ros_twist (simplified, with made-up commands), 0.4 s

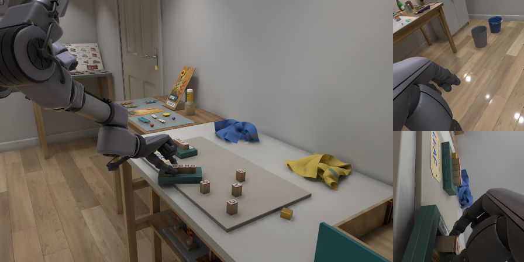R 179 -377 54, 38 -63 -68, 92 30 24, 12, tips 14 25 124, 22 59 126, 5 45 63, -12 43 55, -28 40 51. L 319 349 175, 29 9 -95, 44 -90 5, 96, tips 15 12 123, 26 -105 124, 5 -106 125, -16 -106 122, -40 -102 103. Base. Camera -553 -830 458, 84 44 -32, 46 -89 0

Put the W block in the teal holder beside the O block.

right_twist: {linear: {x: -0.001, y: 0.001, z: 0.010}, angular: {x: 0.00, y: 0.00, z: 0.00}}
right_gripper: {position: 0.026}
right_thumb: {thumb_x: 0.001, thumb_y: -0.027, thumb_z: 0.001}
right_index: {index_x: 0.003, index_y: 0.037, index_z: 0.001}
right_middle: {middle_x: 0.000, middle_y: -0.002, middle_z: 0.013}
right_ring: {ring_x: -0.001, ring_y: -0.002, ring_z: 0.011}
right_little: {little_x: -0.001, little_y: -0.003, little_z: 0.010}
left_twist: {linear: {x: 0.000, y: 0.000, z: 0.000}, angular: {x: 0.00, y: 0.00, z: 0.00}}
left_gripper: {position: 0.096}
left_thumb: {thumb_x: 0.000, thumb_y: 0.000, thumb_z: 0.000}
left_index: {index_x: 0.000, index_y: 0.000, index_z: 0.000}
left_middle: {middle_x: 0.000, middle_y: 0.000, middle_z: 0.000}
left_ring: {ring_x: 0.000, ring_y: 0.000, ring_z: 0.000}
left_little: {little_x: 0.000, little_y: 0.000, little_z: 0.000}
cmd_vel: {linear: {x: 0.000, y: 0.000}, angular: {z: 0.000}}
